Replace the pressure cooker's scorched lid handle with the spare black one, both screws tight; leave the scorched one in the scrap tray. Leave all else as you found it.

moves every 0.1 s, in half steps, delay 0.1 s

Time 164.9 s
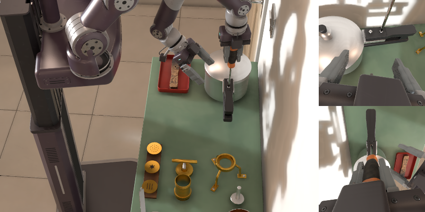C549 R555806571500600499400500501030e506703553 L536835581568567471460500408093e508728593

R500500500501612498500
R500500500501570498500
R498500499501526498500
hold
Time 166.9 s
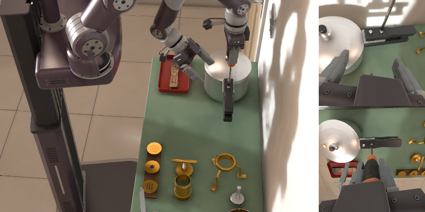C549 R554805570500600500518500402030e506701552 L536835581568567471460500408093e508728593

R498498499500382500500
R498498499500382500500
R498498499500382500500
R501498498500382500500
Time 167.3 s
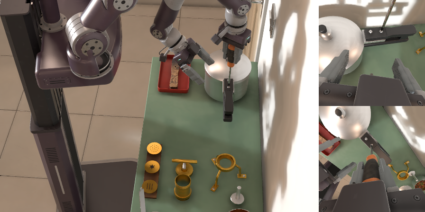C549 R554805570500600500587500450030e506701552 L536835581568567471460500408093e508728593

R501498498500382500500
R500496500500384500500
R499496502501382498500
R499498502501380498500
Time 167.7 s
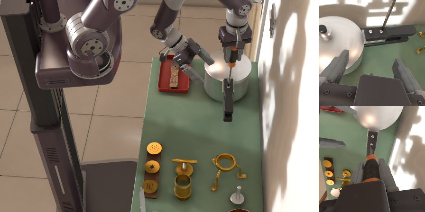C549 R555805570500600500594500534030e506702552 L536835581568567471460500408093e508728593

R497500501500390500500
R497506501500428500500
R498512499501482498500
R498510499501544498500
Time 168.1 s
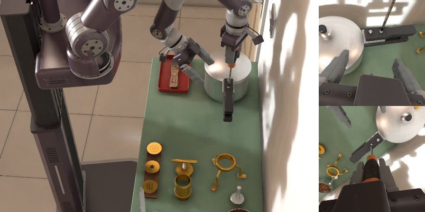C549 R555806570500600500556500583030e506702552 L536835581568567471460500408093e508728593

R496502500500592500500
R496502500498614499500
R496502500500620500500
R496502500500620500500
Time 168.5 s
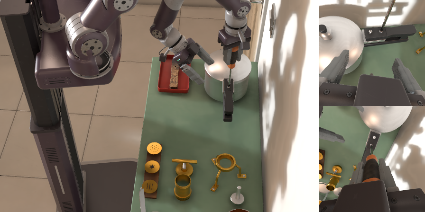C549 R555806570501600500595499532030e506702552 L536835581568567471460500408093e508728593

R496502500500618500500
R496502500502620501500
R496502500502620501500
R497502503502622501500
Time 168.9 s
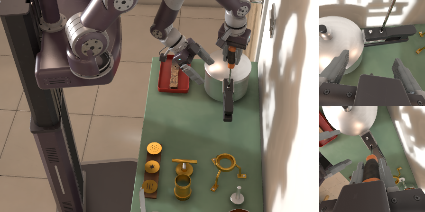C549 R555806570500600500586500449030e506702552 L536835581568567471460500408093e508728593

R497502503500620500500
R497502503500620500500
R497502501503620499500
R497502501503622499500
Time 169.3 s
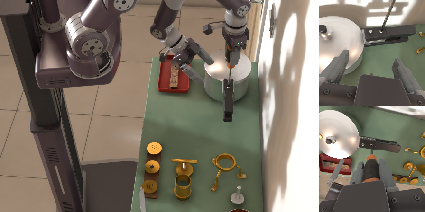C549 R554806570500600499517499401030e506702553 L536835581568567471460500408093e508728593

R499502502503620499500
R499502502503622499500
R499502502501620498500
R499502502501622498500
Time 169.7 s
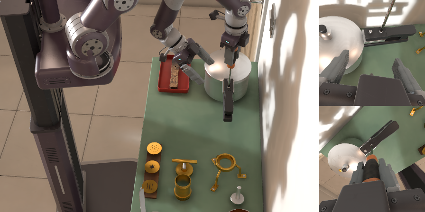C549 R555806570500600500436500423030e506703552 L536835581568567471460500408093e508728593

R499502502501614498500
R500502500503574499500
hold
hold
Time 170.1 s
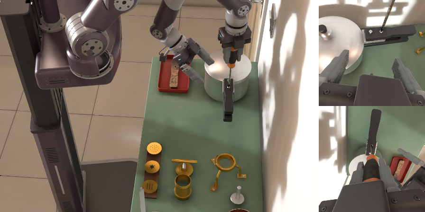C549 R555806570500600500403500476030e506703553 L536835581568567471460500408093e508728593

R497502501
hold
R497502501500494500500
R497500501500484500500
R497492501501486498500
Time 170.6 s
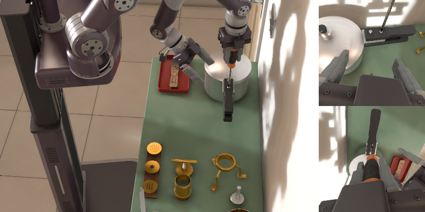C549 R555806571500600500403500474030e506703552 L536835581568567471460500408093e508728593

R497484501501490498500
R499480502500474500500
R497484503500452500500
R498490506500426500500
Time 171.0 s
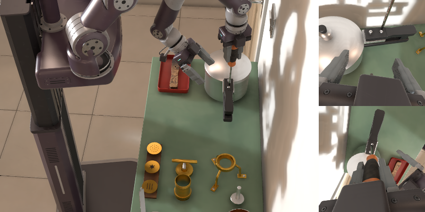C549 R555804571500600500408500461030e506701552 L536835581568567471460500408093e508728593

R499494508500408500500
R499496508500400500500
R499496508500396500500
R497496507499398502500
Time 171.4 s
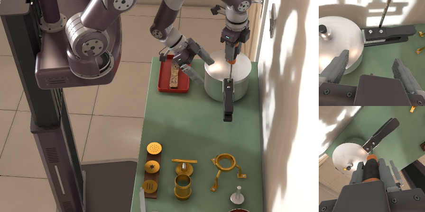C549 R555803572500600500448501415030e505701553 L536835581568567471460500408093e508728593

R497494507499398502500
R499494508500398500500
R498494510501398498500
R498496510500398500500
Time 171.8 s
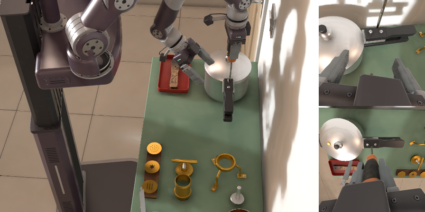C549 R555802574500600500521500402030e505701554 L536835581568567471460500408093e508728593

R499496508498398499500
R499496508500396500500
R497494507500398500500
R497494507500402500500
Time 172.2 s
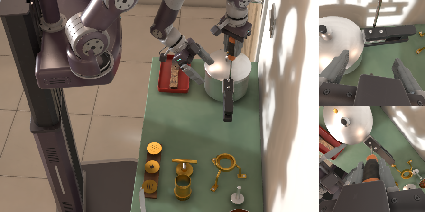C549 R555802576500600500582500443030e505701555 L536835581568567471460500408093e508728593

R498496506500410500500
R498502506500432500500
R498506504501460498500
R497504501501482498500
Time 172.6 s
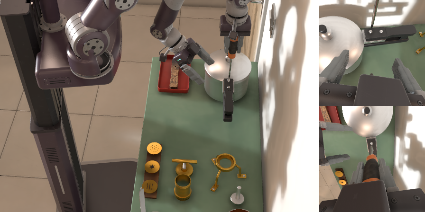C549 R555802577500600500600500503030e505702555 L536835581568567471460500408093e508728593

R498500499500494500500
hold
hold
R496498500500484500500
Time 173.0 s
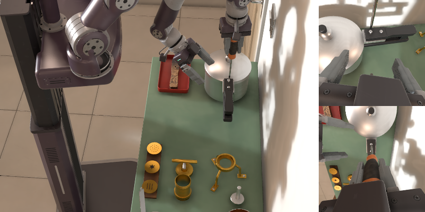C549 R556803577500600500599500511030e505702556 L536835581568567471460500408093e508728593

R496500500500464500500
R497500501500440500500
R497502501500422500500
R498502499500410500500
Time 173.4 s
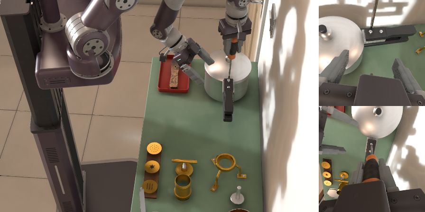C549 R555803577500600500594500535030e505702556 L536835581568567471460500408093e508728593

R498502499500408500500
R498500499500422500500
R497500501501444498500
R497498501501464498500
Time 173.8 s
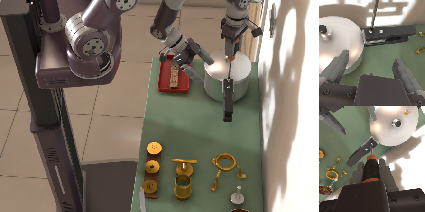C549 R555804577500600500555500584030e506703556 L536835581568567471460500408093e508728593

R497498501500478500500
R497500501500490500500
R498504499
R498506499
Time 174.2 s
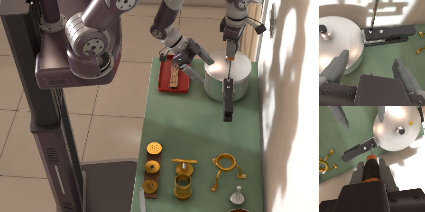C549 R555804577500600500538500592030e506703556 L536835581568567471460500408093e508728593

R498508499500506500500
R496506500500544500500
R496504500500588500500
R496504498500610500500
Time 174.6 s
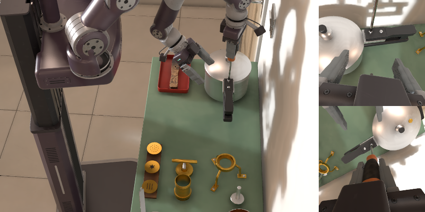C549 R556805577500600500549500587030e506704556 L536835581568567471460500408093e508728593

R496504498500612500500
R494502499500614500500
R494502499500616500500
R494502499500614500500
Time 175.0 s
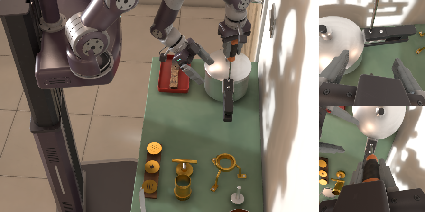C549 R555805577501600500597499524030e506704556 L536835581568567471460500408093e508728593

R496502500502614501500
R496502500502614501500
R495502502502614501500
R495502502500614500500
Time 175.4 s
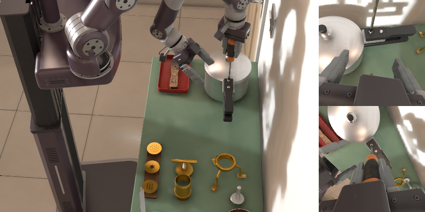C549 R555805577501600500583500445030e506703556 L536835581568567471460500408093e508728593

R495502502500612500500
R497502501502614501500
R497502501502614501500
R497502501502614501500
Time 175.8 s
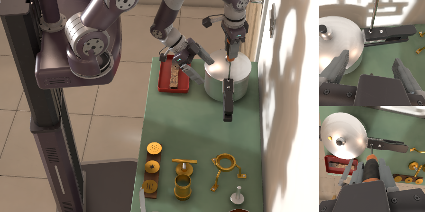C549 R555806578501600500515500401030e506703556 L536835581568567471460500408093e508728593

R497502503500614500500
R497502501500614500500
R497502501500614500500
R498502499502614501500
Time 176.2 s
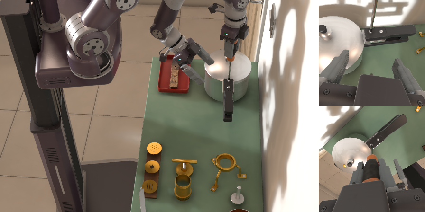C549 R555806578500600499437500422030e506704557 L536835581568567471460500408093e508728593

R498502499502614501500
R498502499500614500500
R498502499500614500500
R498502499500614500500
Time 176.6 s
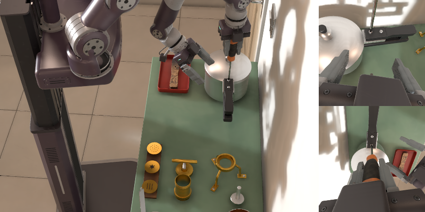C549 R555806578500600500400500493030e506704556 L536835581568567471460500408093e508728593

R498502499500608500500
R498502499500570500500
hold
hold
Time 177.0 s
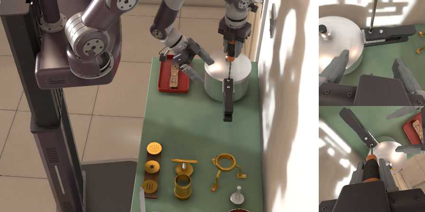C549 R556806578500600500419500559030e506704556 L536835581568567471460500408093e508728593

hold
R496494500
R496488500500492500500
R496488500500452500500
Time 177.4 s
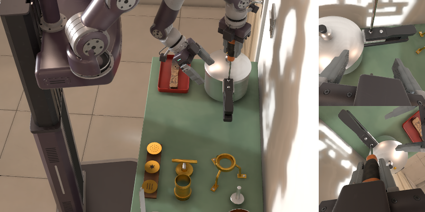C549 R555805578501600500420500560030e506704556 L536835581568567471460500408093e508728593

R497492501500408500500
R495496502499388502500
R496498500499384502500
R496498500500384500500
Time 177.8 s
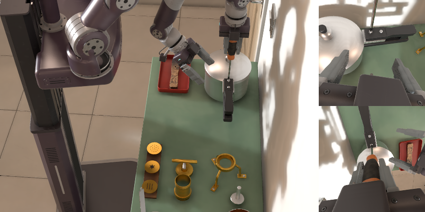C549 R555804578500600500400500499030e505703556 L536835581568567471460500408093e508728593

R496498498502382501500
R496498500500382500500
R494498498500382500500
R494498498500382500500
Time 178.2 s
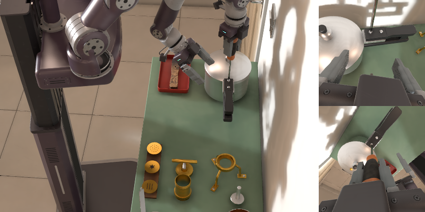C549 R555804578500600500436500423030e505703556 L536835581568567471460500408093e508728593

R496498498499382502500
R496498498499380502500
R498498499500382500500
R499498497500382500500
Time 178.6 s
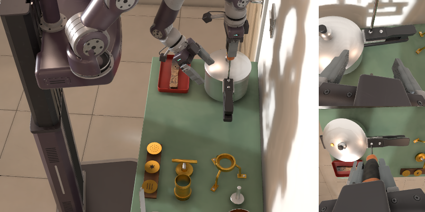C549 R554804577500600500518500402030e505703556 L536835581568567471460500408093e508728593

R497498497500380500500
R497496497500382500500
R498496499500382500500
R500498500500382500500
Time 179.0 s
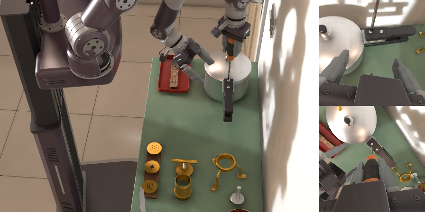C549 R555804577500600500586500450030e505703556 L536835581568567471460500408093e508728593

R500498500500380500500
R500498500501382498500
R500498500501380498500
R500498500500382500500
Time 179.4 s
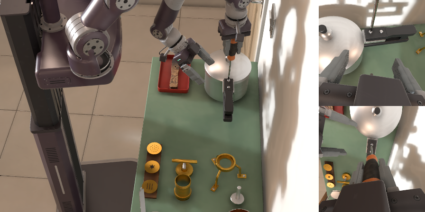C549 R555804577500600500594500534030e506703556 L536835581568567471460500408093e508728593

R500498500500392500500
R499506502500430500500
R497512501501480498500
R496508500501544498500
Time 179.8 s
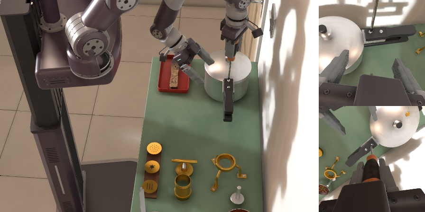C549 R556805577500600500556500583030e506704556 L536835581568567471460500408093e508728593

R494502498500592500500
R496502498500614500500
R496502500500620500500
R494502499500622500500
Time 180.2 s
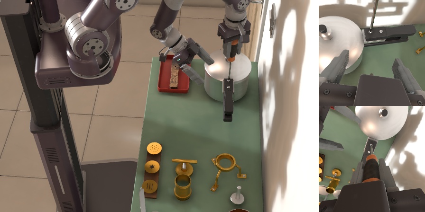C549 R555806577501600500594499533030e506704556 L536835581568567471460500408093e508728593

R494502499500620500500
R496502500502620501500
R496502500502620501500
R496502500502622501500
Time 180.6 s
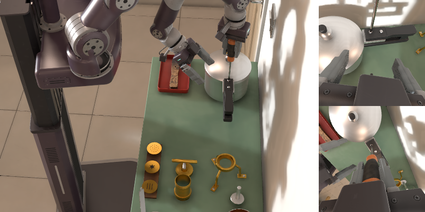C549 R555806577501600500586499449030e506703556 L536835581568567471460500408093e508728593

R495502502502622501500
R495502502500620500500
R497502503500622500500
R497502501502618501500
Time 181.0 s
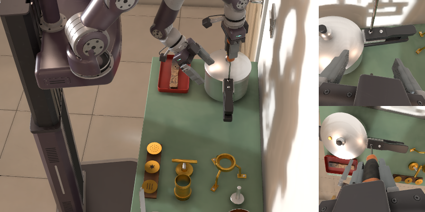C549 R555806578501600499516499401030e505703556 L536835581568567471460500408093e508728593

R497502501502620501500
R497502501502622501500
R497502501502620501500
R497502501502620501500
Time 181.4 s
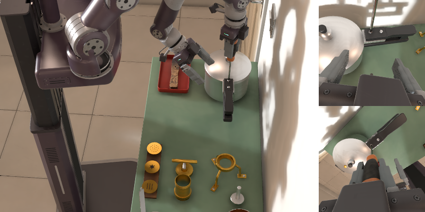C549 R555806578500600500435500424030e506704556 L536835581568567471460500408093e508728593

R497502501500620500500
R497502501500620500500
R498502499500622500500
R498500499503620499500
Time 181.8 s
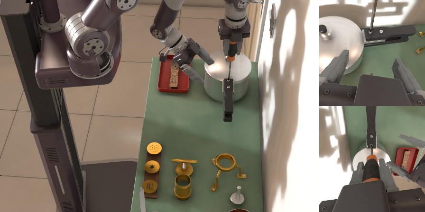C549 R555806578500600499400500500030e506704557 L536835581568567471460500408093e508728593

R499500497503612499500
R498500499500572500500
R497500501500528500500
hold
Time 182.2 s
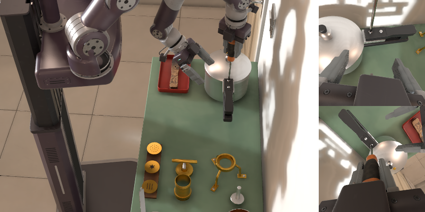C549 R555806578500600500420500560030e506704556 L536835581568567471460500408093e508728593

hold
R498494499
R498488499502492501500
R497488501500452500500
R495492502500408500500
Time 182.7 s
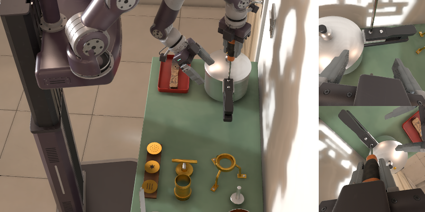C549 R555805578500600500419500559030e506704556 L536835581568567471460500408093e508728593

R495496502500386500500
R496498500499384502500
R496498500499380502500
R496498500500380500500
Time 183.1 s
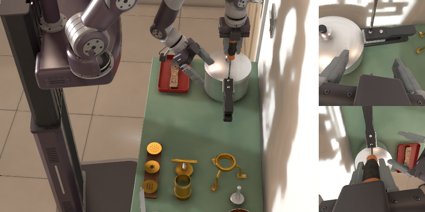C549 R555804578500600500401500488030e506703556 L536835581568567471460500408093e508728593

R496498498500382500500
R496498498500382500500
R496498498500382500500
R496498498500382500500
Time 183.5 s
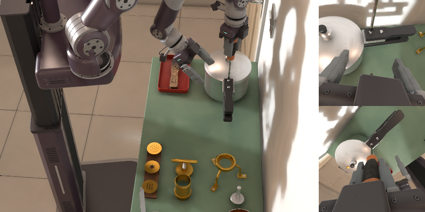C549 R555804578500600500445500417030e505703556 L536835581568567471460500408093e508728593

R496498498500382500500
R496498498499382502500
R497498497499380502500
R499498497500382500500
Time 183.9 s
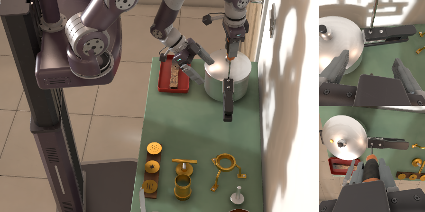C549 R554804577500600500528500404030e505703556 L536835581568567471460500408093e508728593

R499496497501380498500
R498496499500382500500
R498498499498384499500
R500498500500382500500
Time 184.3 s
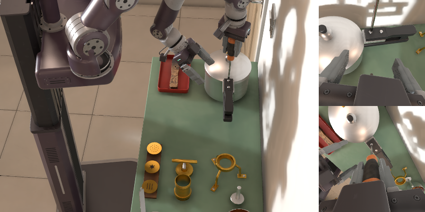C549 R555804577500600500592500460030e505703556 L536835581568567471460500408093e508728593

R500498500500380500500
R500498500500382500500
R499498502501382498500
R499498502501390498500
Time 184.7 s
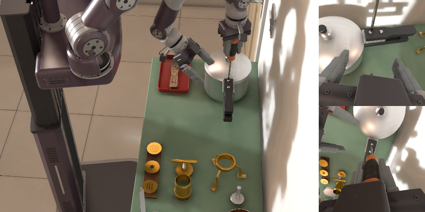C549 R555804577500600500590500544030e506703556 L536835581568567471460500408093e508728593

R497504501500430500500
R498512499500480500500
R498510499500544500500
R494502498500592500500
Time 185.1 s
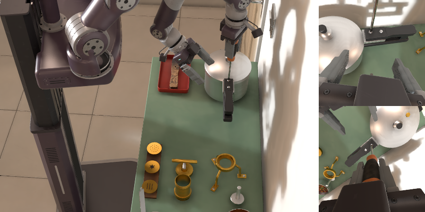C549 R555806577500600500557500582030e506704556 L536835581568567471460500408093e508728593

R494502499500614500500
R494502499500622500500
R496502500499620502500
R496502500502620501500
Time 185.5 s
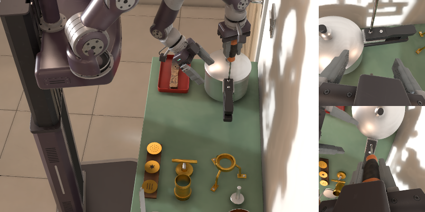C549 R555806577501600500598499522030e506704556 L536835581568567471460500408093e508728593

R494502499502620501500
R494502499500620500500
R495502502500622500500
R495502502502622501500
